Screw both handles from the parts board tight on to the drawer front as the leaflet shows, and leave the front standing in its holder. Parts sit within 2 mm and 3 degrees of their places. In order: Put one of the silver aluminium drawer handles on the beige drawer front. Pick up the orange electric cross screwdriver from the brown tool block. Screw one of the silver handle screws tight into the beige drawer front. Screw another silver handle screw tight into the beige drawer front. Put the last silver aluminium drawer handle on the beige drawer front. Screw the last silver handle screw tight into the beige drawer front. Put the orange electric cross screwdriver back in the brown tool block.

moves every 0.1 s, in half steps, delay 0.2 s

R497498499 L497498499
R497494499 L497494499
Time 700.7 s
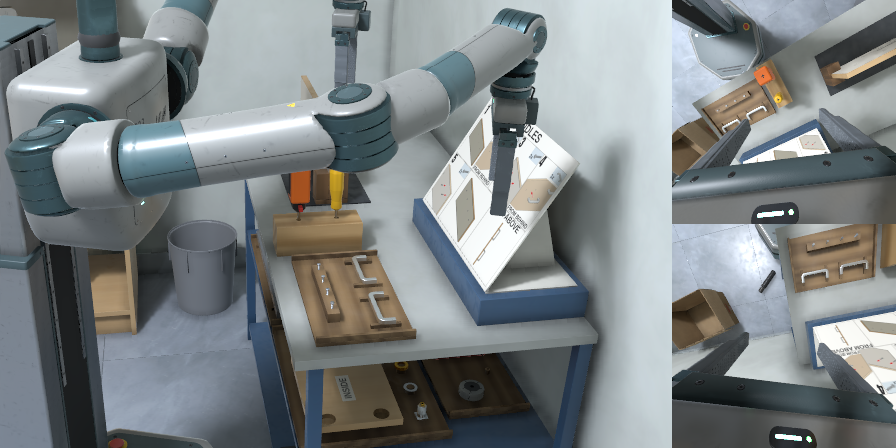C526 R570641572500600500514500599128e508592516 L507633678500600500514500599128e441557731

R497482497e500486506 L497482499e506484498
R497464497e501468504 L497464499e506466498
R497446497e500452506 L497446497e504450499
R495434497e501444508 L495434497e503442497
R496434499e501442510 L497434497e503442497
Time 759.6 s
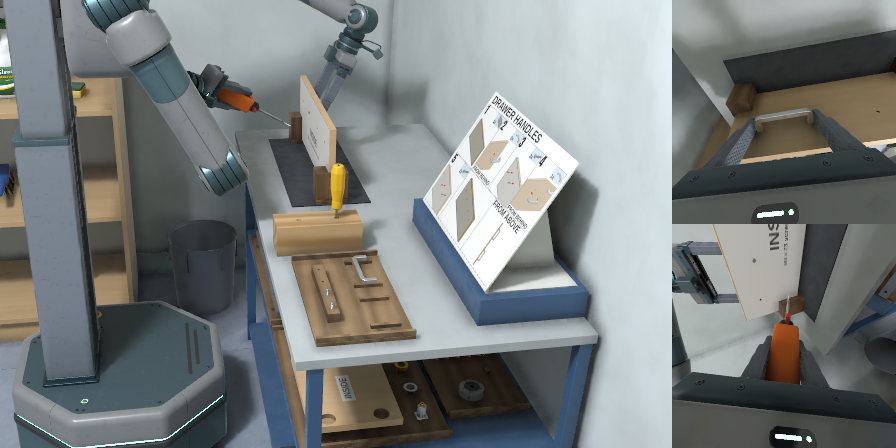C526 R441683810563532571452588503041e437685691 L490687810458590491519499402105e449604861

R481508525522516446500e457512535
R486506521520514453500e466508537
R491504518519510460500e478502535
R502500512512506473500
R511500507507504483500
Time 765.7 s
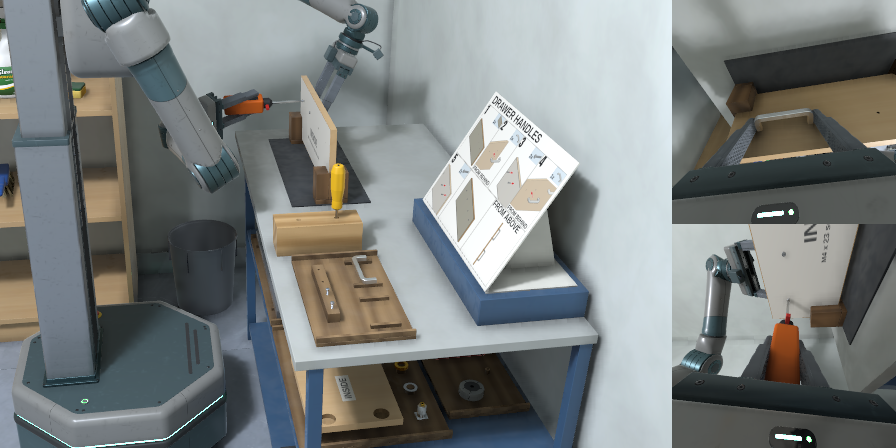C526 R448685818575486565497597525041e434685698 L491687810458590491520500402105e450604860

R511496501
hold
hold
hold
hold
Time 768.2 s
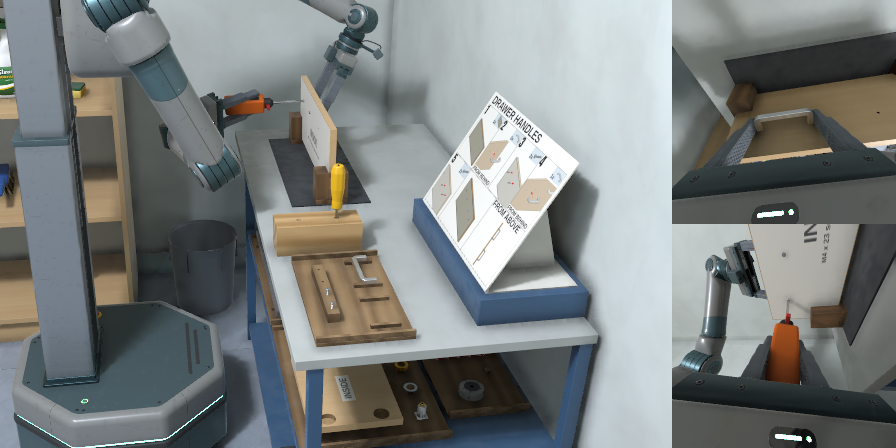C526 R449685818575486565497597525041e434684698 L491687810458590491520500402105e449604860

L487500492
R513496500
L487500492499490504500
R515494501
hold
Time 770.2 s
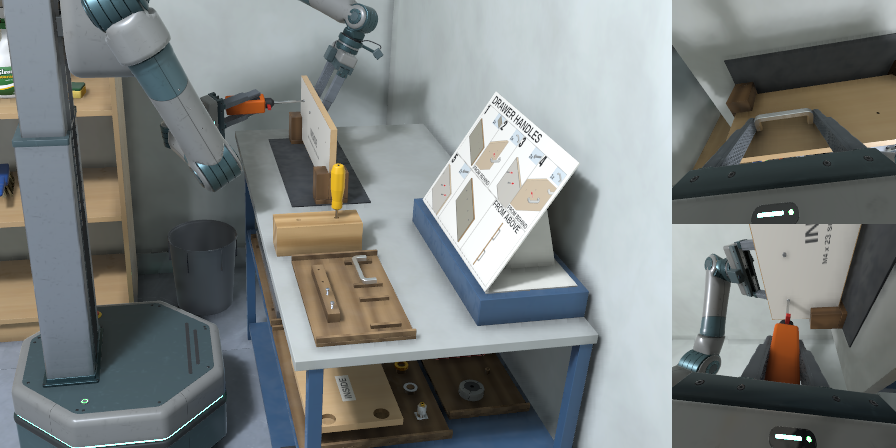C526 R450686818575486565497597524041e435684698 L491687810458590491521500402105e449604860

L477502489499484509500
R528492503
hold
hold
hold
hold
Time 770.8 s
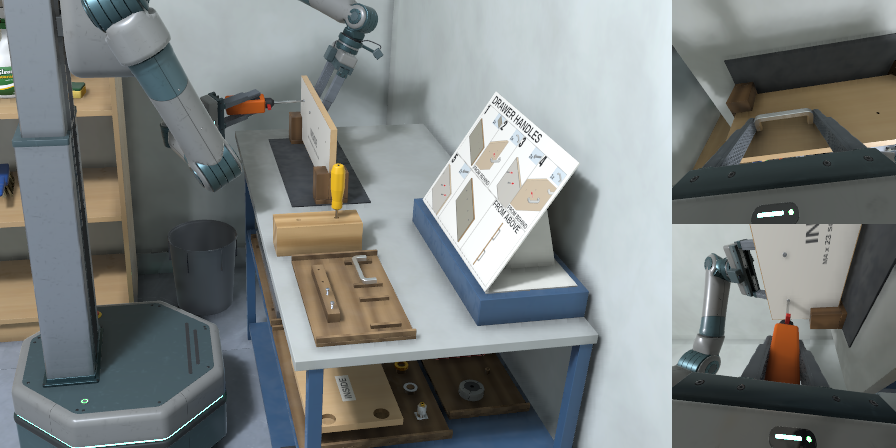C526 R450686818575486565497597523041e435684698 L491687810458591491521500402105e449604860

hold
R531492505 L477504487
R533492504 L475504487
L474504485497482509500
hold
L472504486
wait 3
L477504487497484509500
R528492503 L479502488498486507500
R524492503 L487500492497490505500
R517494501 L494500494499496503500
R506494500 L497498497499498503500
R495496497 L499498496500502500515
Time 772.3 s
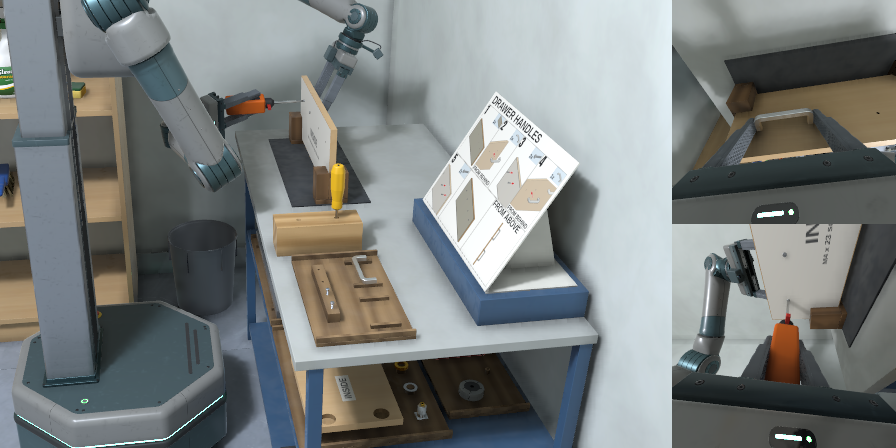C526 R450686818575486565497597523041e435684698 L491687810458590491521500402105e449604860

R475496494e489504506 L499498498
R456496489
R443496487
R441496488
R452498488 L501490497
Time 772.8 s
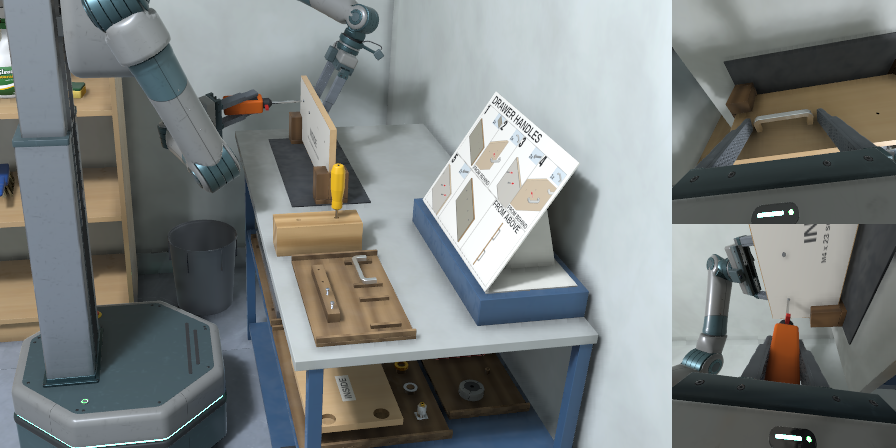C526 R446685817575485565497597525041e432686698 L491687810458590491520500402120e450604860

R468498492 L504482499
R483496493 L510466499
L514450498e507470496
R495498497 L521428493
L526410489
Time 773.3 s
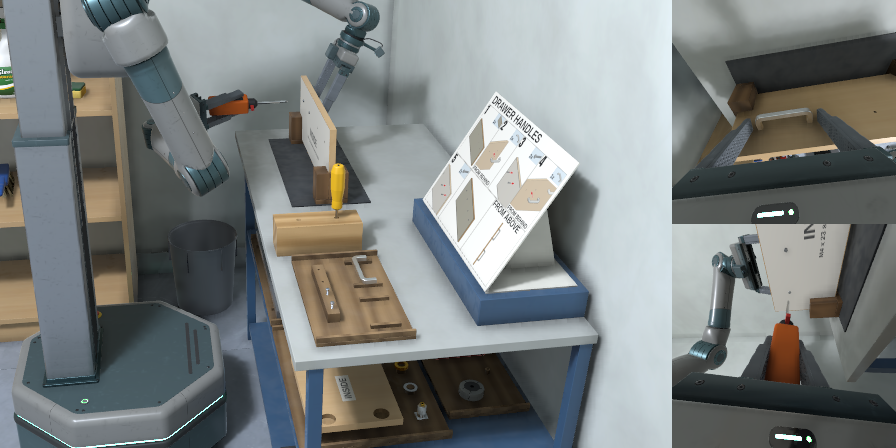C526 R438685815575485565497597525041e428688698 L492684811458590491520500402120e450602860

L528400482500500500500
L525402479
L519420481e517460480
Re508496504 L512444486e513470483
L506468492
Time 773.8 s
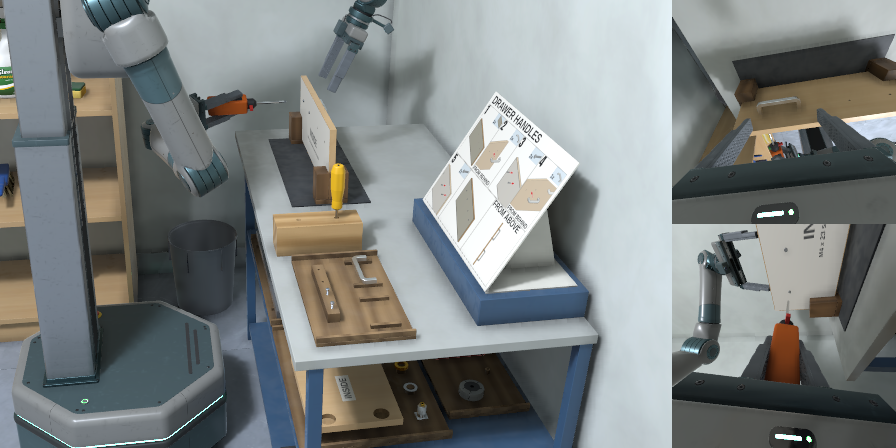C526 R438686815575485565497597525041e427688698 L498665808458590491520499402120e453592857

hold
hold
hold
hold
hold
L498496494
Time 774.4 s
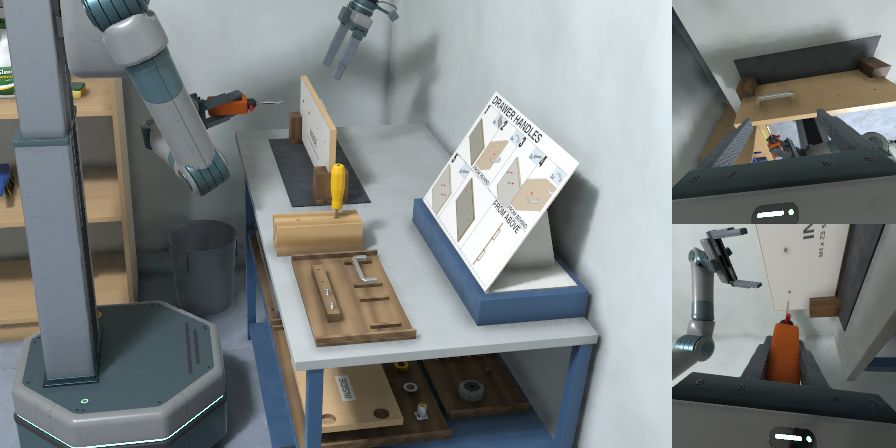C526 R438686815575485565497597525041e428687698 L499660807458590491520499402120e454590856

hold
L498496494
hold
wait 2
B500497500
B500487500
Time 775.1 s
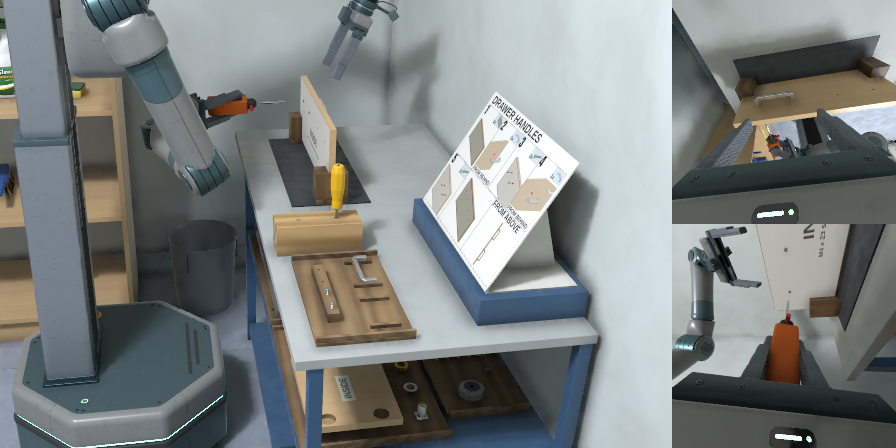C526 R438686815575485565497597525041e428687698 L499660806458590491520499402120e454590855

B500473501
B500459501
B500449501
B500444501
B500443501
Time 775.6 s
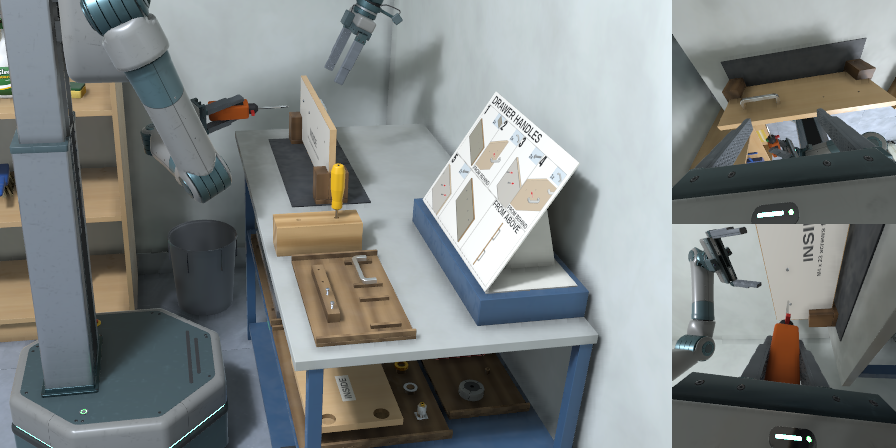C526 R441686799575485565497597526041e432687681 L502660790458590491520499402120e458590839

B500447501
B500455501
B500467500
B500482500
hold
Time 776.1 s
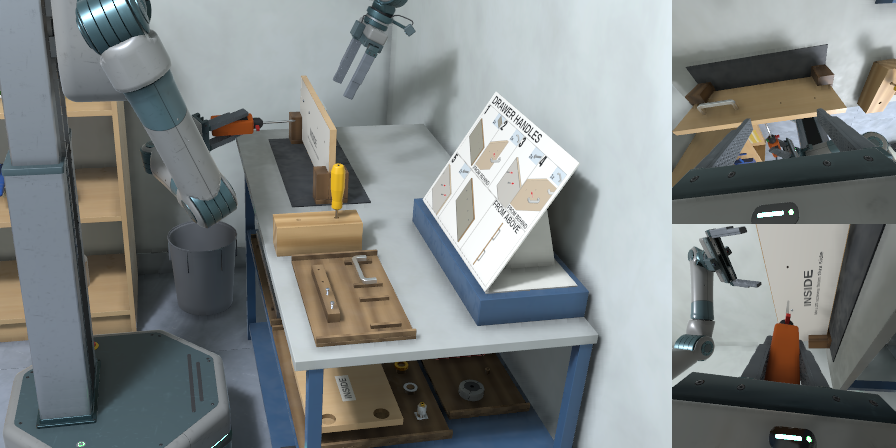C526 R446685773574485565497597526041e437687656 L508660764458590491520500402120e462590814

L496500508
hold
hold
hold
hold
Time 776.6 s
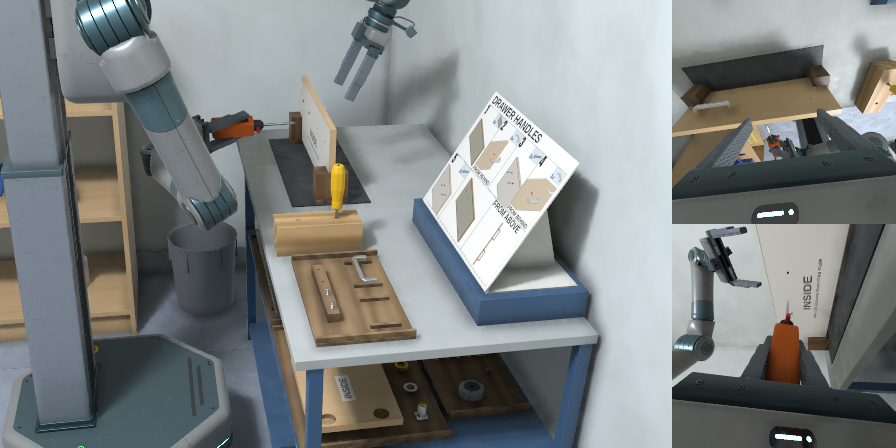C526 R446686773575485565497597525041e437687655 L508660765458590490520499402120e463590813

hold
hold
hold
hold
hold
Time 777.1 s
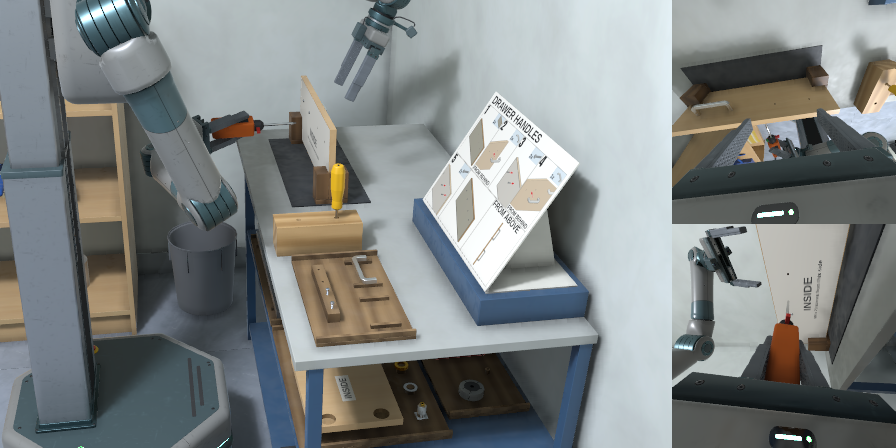C526 R446686773575485565497597525041e437687655 L508660764458590491520499402120e463590813

B500500499
B499500491
B498500474
B497501457
B496501447
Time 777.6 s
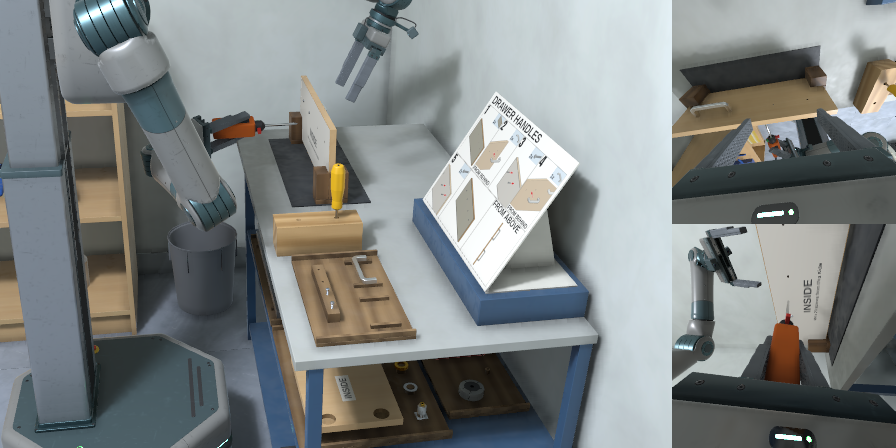C526 R449686770577485562498597525041e436687653 L510660759458590492517499401120e467590809

B496501446
B497500453
B498500467
B499500485
hold
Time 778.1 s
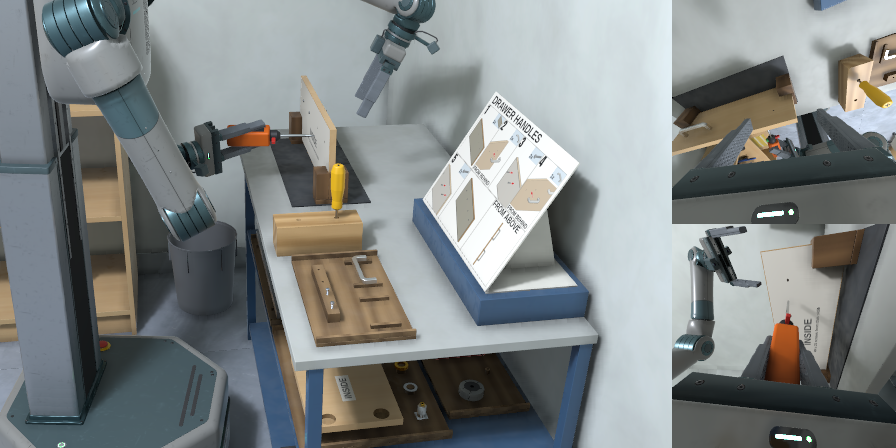C526 R460685754586485548502597526041e427687642 L518660733457590500499500400120e485590790

hold
hold
hold
hold
R495500497499498504500
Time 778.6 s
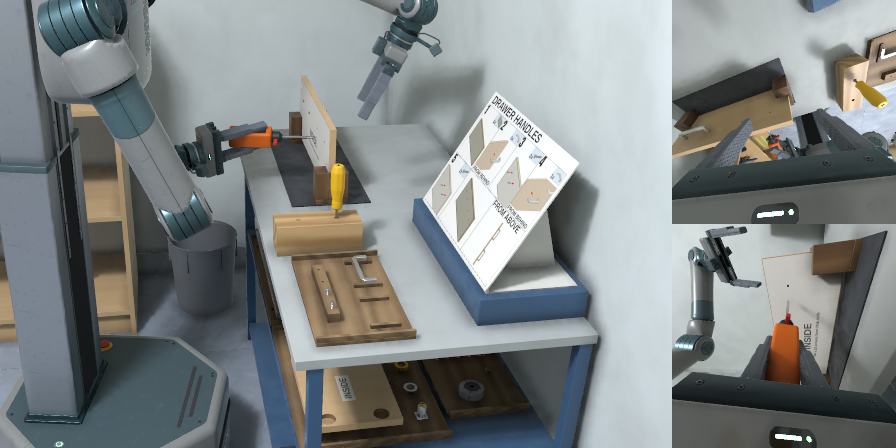C526 R460686754587485547502597526041e426687642 L519660732457590500499499400120e485590790

R493504498499494511500
R488510496497490522500
R484514490496486533500
R485516486495482544500e515498455 L497498490499494498500
R487514481496482552500e522494453 L496500480499488498500
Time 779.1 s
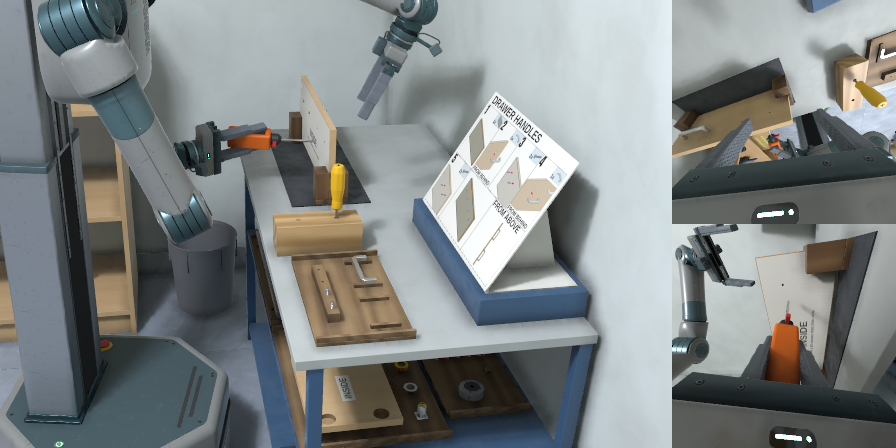C526 R459688754585496552490597524041e426688638 L519660732457590500499499400120e485590790

R494506477495486556500e528490457 L493504465499474496500
R503498470494490559500e529488465 L491506448500462494500
R509490463495494561500e533484472 L491508434497452490500
R515482457495498561500e537482477 L492508425497444490500
R521474449497502560500e543478484 L493508422494440489500
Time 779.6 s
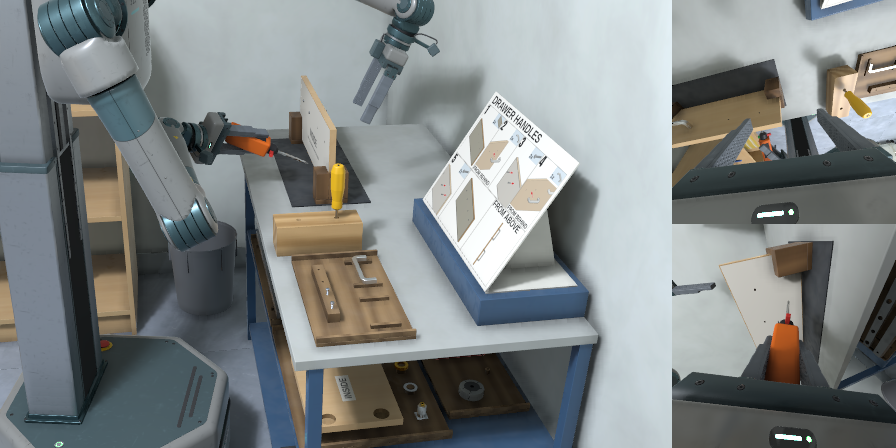C526 R459690748574533559449584517041e432686629 L518661725461592491519499402120e485591791

R527468443496506558500e546474487 L493506422494440489500
R531464435496508558500 L495504426492440490500
R535460427496508558500 L498502429493438492500
R535454419495510556500 L499502433493438492500
R538452412497510556500 L503500438491438492500e494500513
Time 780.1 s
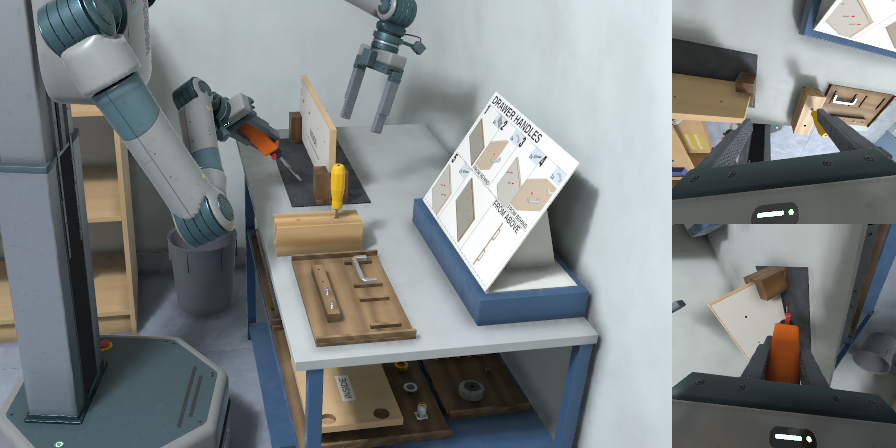C526 R465684736554564556418554517041e441681626 L517663709476594474559492420120e483592795

R539448401498512553500e548464459 L507498443491438492500e495496510
R540448392500512551500 L511496450492438494500e496496508
R540450384500510544500e555454423 L513494456490438495500e497496505
R540450377499510542500e568424385 L517492461491438497500
R537454370499508536500e560414362 L520490466491438497500
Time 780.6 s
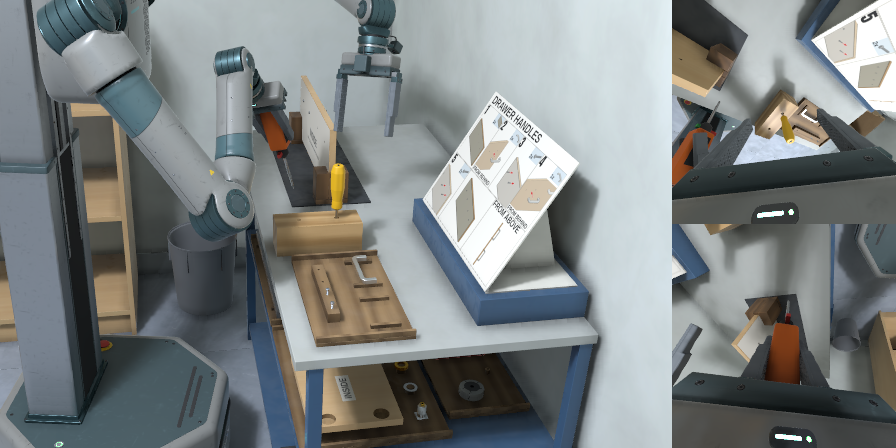C526 R473673716529581552405519523041e450673615 L519663697496592462588485455120e482591797

R534454367500508532500e534420358 L525488468491440497500
R531460364502506527500 L527490472491440497500
R528466362502504520500 L529492474491438499500
R528472360503502516500 L534494476489438499500
R527478358502500512500 L536500474490438501500
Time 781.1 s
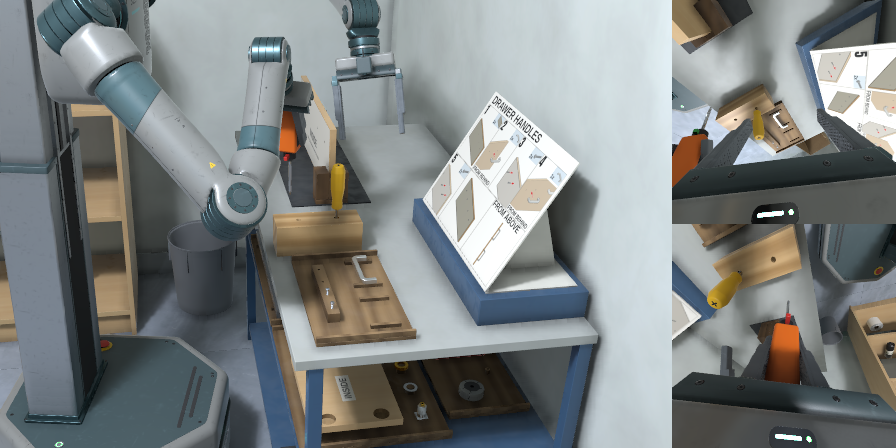C526 R481665688512585552404497526041e456658587 L525662691516590459598482500120e482589797

R527484358e442460382 L537508467490438501500
R525488359501498504500 L536516457492438502500
R525496359500498500500 L533528445492438502500
R528500360499498498500 L526538432492438502500
R530504360497496497500 L517550417492438502500
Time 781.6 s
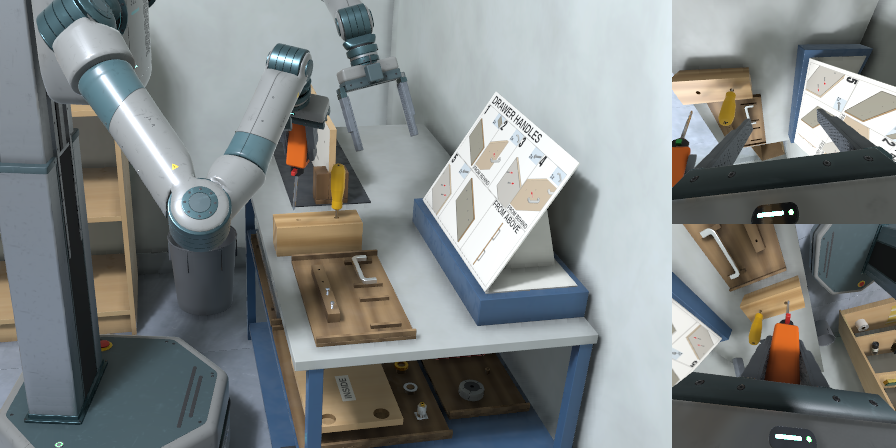C526 R487662658506585553404491525041e443649561 L533664683533588465588485545120e486592787

R532506361496496495500 L507558407492438502500e528558373
R537512362496498493500 L495566401492438502500e521562365
R540514365496498493500 L483568398492438502500e511570355
R542520366494498494500 L472568402492438502500e501570356
R546520371494500494500 L464564409490438503500e492570360
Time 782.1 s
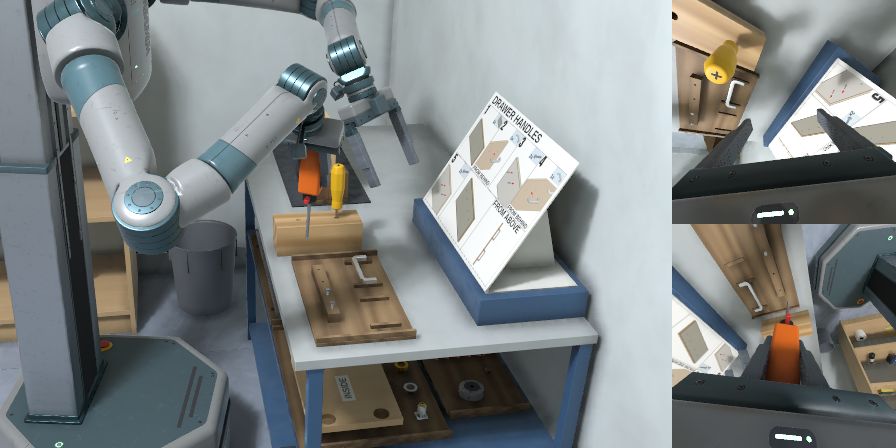C526 R495665628508585552403495523041e428639544 L535677663543587478559491580120e492604761

R542524385494500494500 L457558419490438503500e484564368
R537526402492502494500 L452552430491438505500
R526528431 L448546439494438506500
R515526457 L446540446494440506500
R508518480 L447538454494444508500
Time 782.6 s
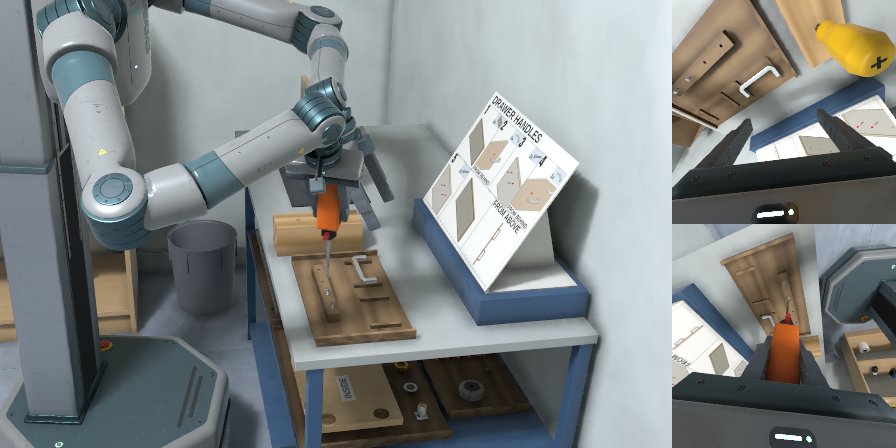C526 R504671604511587549403499523041e421635538 L527690646546588495517497599120e489618734

R503510495 L453538465496450506500
R500502500499500498500 L463538476497462505500e470530434
R499500503 L474536485499474503500
L485526492
L491516499498494501500
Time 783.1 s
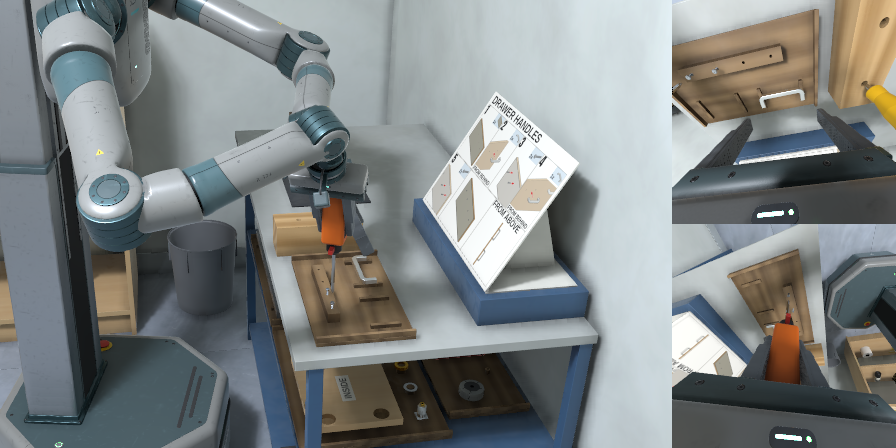C526 R505674601512587548403500523041e421635538 L518699638542591507483500599120e482626717

L496508501
hold
R496496501 L499500503
hold
hold
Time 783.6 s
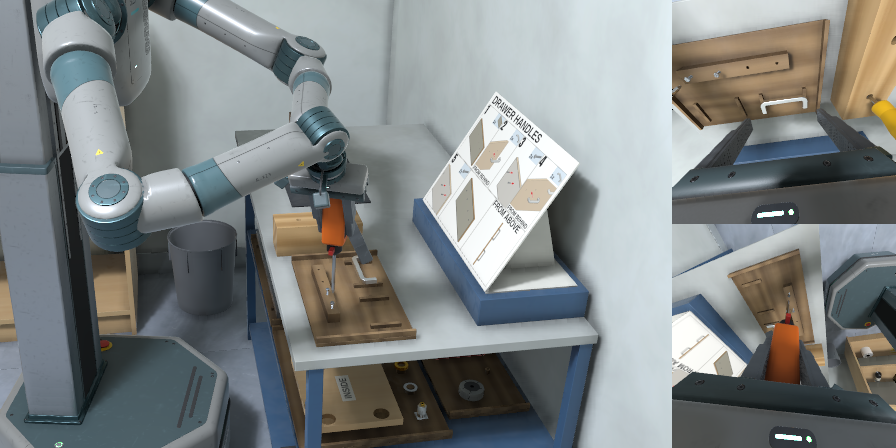C526 R505674601512587548403500523041e420635538 L518702637541591508480500598120e481628716

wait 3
R497496503
R497496505 L497498505
R498496507
L497498505
R497494503
hold
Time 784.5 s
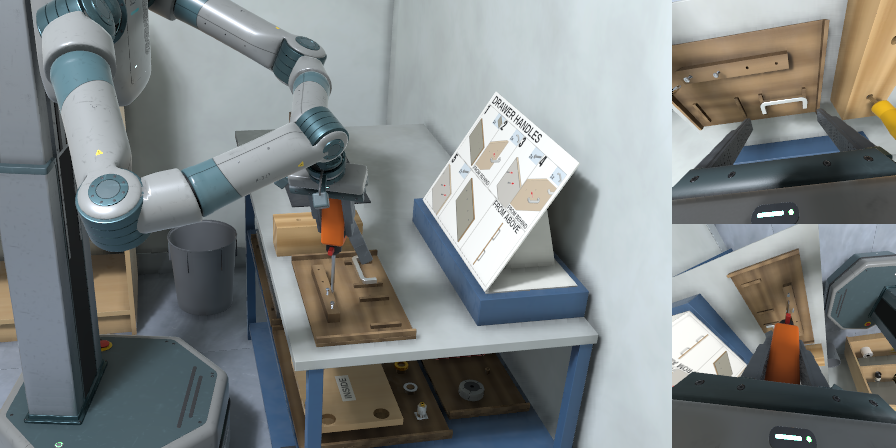C526 R505674602512587548403500523041e421635538 L518702638541591508480500598120e481628717

hold
hold
R498500501 L499504503
R498504501 L501514504
R500510500498500501500 L503528503502500499500
R499514498 L506540504
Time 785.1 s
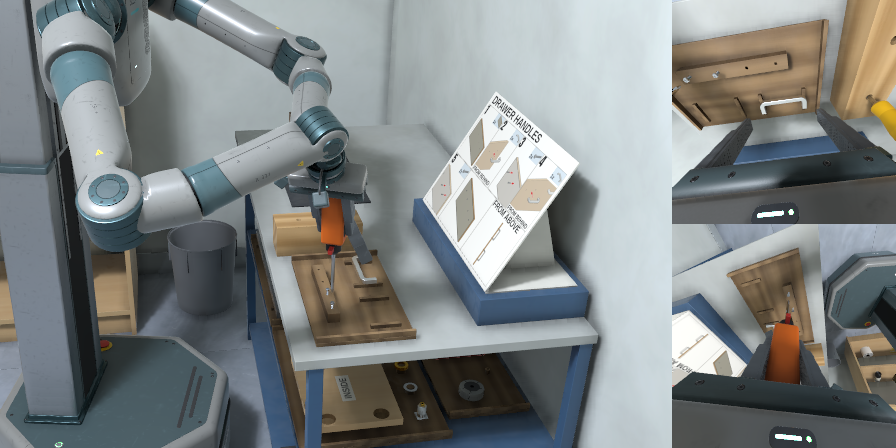C526 R505674602512587548403500523041e420635538 L518702638541591508480500598120e481629717

R499516498 L506548504
R497516499 L508554506
R498514501 L508548504
R498512501 L506540504e489514487
R498508501 L503526503e493508492
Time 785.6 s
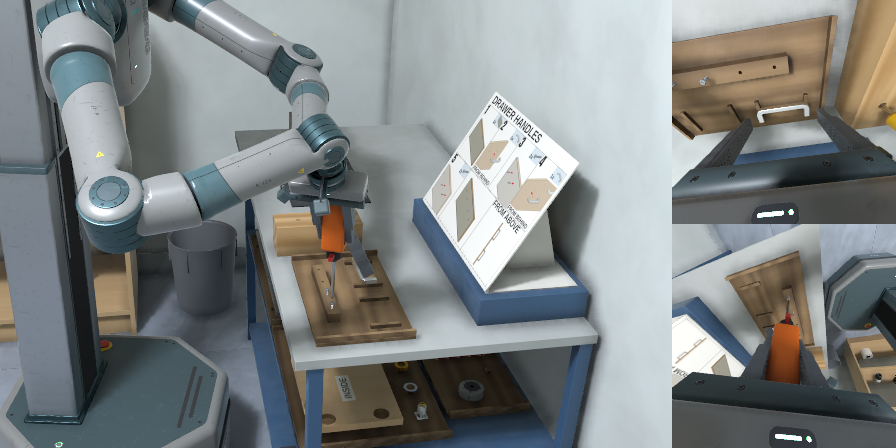C526 R505679601511587547403500523041e420637539 L520713638541591509480499598120e478634715

R498510501 L503514503
L501506502
hold
hold
L499498503500500500460
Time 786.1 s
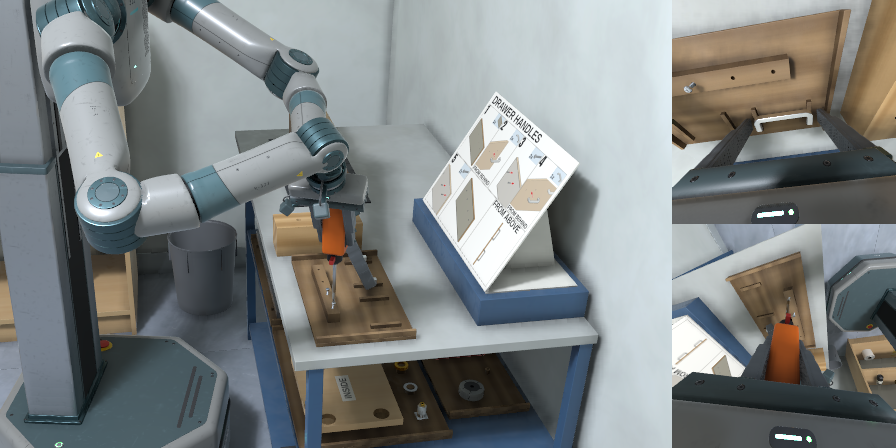C526 R505679601512587547403501523041e420637539 L520717639541591509480500598120e477635714

L498498501500500500460
R495506504501500502500 L499498503500500500460
L499498503500500500490
R497506503 L499498503500500500490
L499492503500500500490
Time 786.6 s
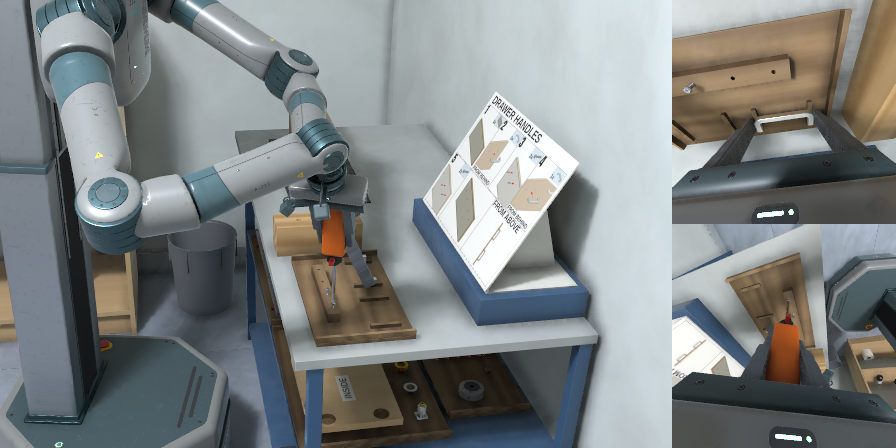C526 R505679601512587547403500523041e420637539 L520717639541591509480500598105e477635714

R497504503 L499484503
R497498503 L499470503
R497490503 L498458501
R497476503 L498452501
R497462503 L498452501
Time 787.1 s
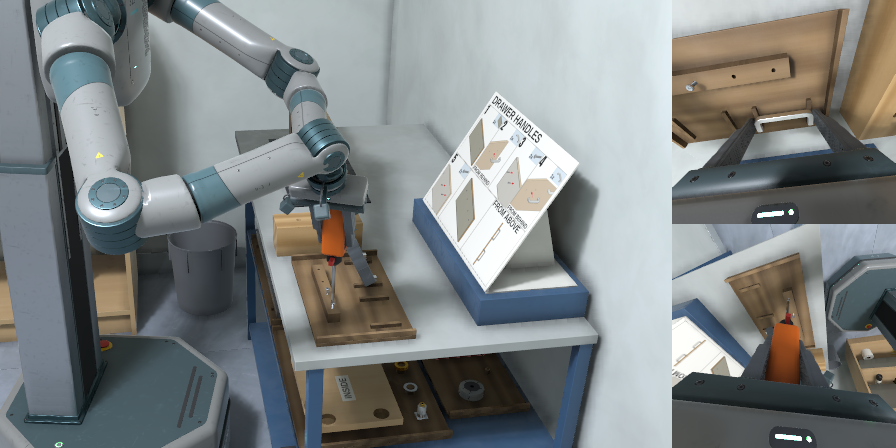C526 R505679601511587547403500523041e420637539 L520714639541591509480500598105e478633715

R496460501 L496460501
R496468501 L497470503
hold
R499488503 L499492503
hold
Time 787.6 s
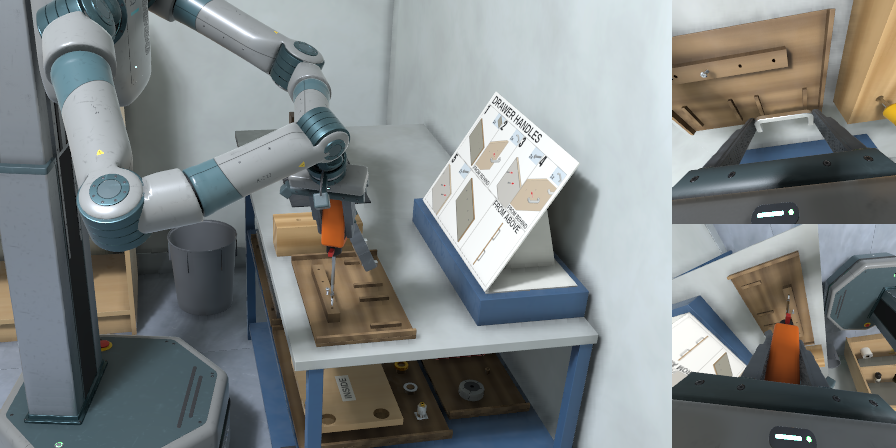C526 R505674601511587547403500523041e421635538 L520706639541591509480500598105e480630716

L498496501
hold
hold
L506490506500506500500
R499496503 L516480511500514500500
R504492505499502498500 L535462522500526500500e526466540
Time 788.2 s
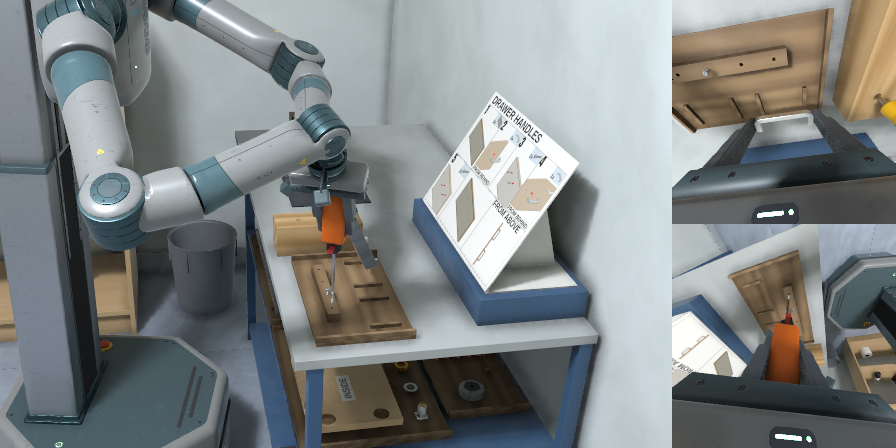C526 R505673601511587547403500523041e421635538 L520706639541591509480499598105e480630716

R511486509497504497500 L548446531500538500500e535452556
R530478520493510492500 L560434541503548501500
R551472534487516485500 L562428549503556501500
R575472549480522477500e560524541 L558428555503560501500
R592472562475528470500 L551432559504562501500
